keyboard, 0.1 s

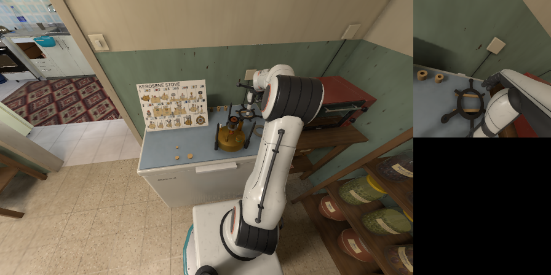R 294 585 767, 0 100 -1, 34 1 94, 136, tips 21 -15 175, 34 148 177, 9 147 178, -14 57 94, -30 55 85. Base. Head -8 50. Camera 708, 0 77 64, 100 0 0

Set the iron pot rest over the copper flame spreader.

> d2 f8 w8 e1
